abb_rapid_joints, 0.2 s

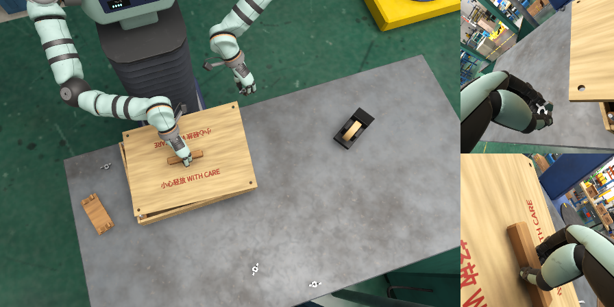R joints 62 15 -48 77 53 -92 71, 574 17 995, 3 -5 -100, 97 25 2, 15, tips 17 26 104, 16 56 106, 3 52 105. L joints 112 72 -122 131 80 -83 146, 428 269 1054, 0 0 -100, -84 -54 0, 10, tips 13 -28 105, 19 -51 105, 3 -50 105. Torso joints 335. Base. Camera 945 44 2091, -29 10 -95, 31 95 1
T_ROB_R: MoveAbsJ [61.9,15.2,-47.7,76.9,53.4,-92.1,71.0], vmax, fine, tool0;
T_ROB_R: g_MoveTo 14.9;
T_ROB_R: Set_thumb [17.1,26.4,103.7];
T_ROB_R: Set_index [16.2,55.5,105.9];
T_ROB_R: Set_middle [3.4,52.2,104.9];
T_ROB_L: MoveAbsJ [112.1,72.1,-122.0,130.7,79.6,-82.9,146.4], vmax, fine, tool0;
T_ROB_L: g_MoveTo 9.6;
T_ROB_L: Set_thumb [12.9,-28.4,105.0];
T_ROB_L: Set_index [18.6,-51.1,105.5];
T_ROB_L: Set_middle [3.4,-50.2,105.3];
Set_torso [335.4];
Set_base [0.0,0.0,0.0];

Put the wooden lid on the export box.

T_ROB_R: MoveAbsJ [61.8,16.2,-48.0,77.4,54.0,-90.1,67.2], vmax, fine, tool0;
T_ROB_R: g_MoveTo 0.6;
T_ROB_R: Set_thumb [9.0,55.4,89.7];
T_ROB_R: Set_index [16.6,29.9,94.7];
T_ROB_R: Set_middle [3.4,44.4,101.7];
T_ROB_L: MoveAbsJ [112.1,72.0,-122.0,130.8,79.6,-83.0,146.5], vmax, fine, tool0;
T_ROB_L: g_MoveTo 0.0;
T_ROB_L: Set_thumb [16.9,-46.4,98.0];
T_ROB_L: Set_index [16.6,-38.1,100.5];
T_ROB_L: Set_middle [3.8,-44.7,103.1];
